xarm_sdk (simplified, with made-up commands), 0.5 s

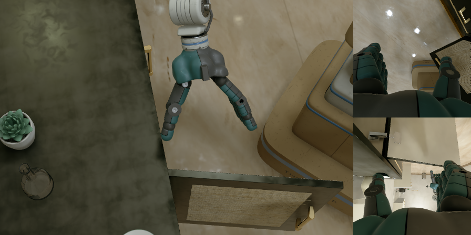R 521 -319 386, 53 55 -65, -73 68 -1, 156, tips 0 -96 181, 43 93 184, 14 93 184, -14 93 184, -43 93 184. L 675 241 250, 0 0 -100, 0 -100 0, 156, tips 0 97 180, 43 -93 183, 14 -93 183, -14 -93 183, -43 -93 183. Camera 960 -128 1653, -30 -19 -93, -56 83 1
right.set_servo_cartesian([521.1, -319.5, 385.5, -178.8, 49.7, -132.2])
right.set_gripper_position(850)
right.move_thumb(0.0, -95.9, 180.6)
right.move_index(42.7, 92.9, 183.6)
right.move_middle(14.2, 92.9, 183.6)
right.move_ring(-14.2, 92.9, 183.6)
right.move_little(-42.7, 92.9, 183.6)
left.set_servo_cartesian([674.9, 241.5, 249.5, -179.9, 0.1, 0.0])
left.set_gripper_position(850)
left.move_thumb(0.0, 96.6, 180.2)
left.move_index(42.7, -93.4, 183.4)
left.move_middle(14.2, -93.4, 183.4)
left.move_ring(-14.2, -93.4, 183.4)
left.move_little(-42.7, -93.4, 183.4)

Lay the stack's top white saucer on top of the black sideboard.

right.set_servo_cartesian([508.2, -311.7, 360.5, -150.9, 63.5, -113.9])
right.move_thumb(0.0, -95.8, 180.6)
right.move_index(42.7, 92.8, 183.7)
right.move_middle(14.2, 92.8, 183.7)
right.move_ring(-14.2, 92.8, 183.7)
right.move_little(-42.7, 92.8, 183.7)
left.set_servo_cartesian([675.1, 241.3, 249.5, -179.9, 0.2, 0.0])
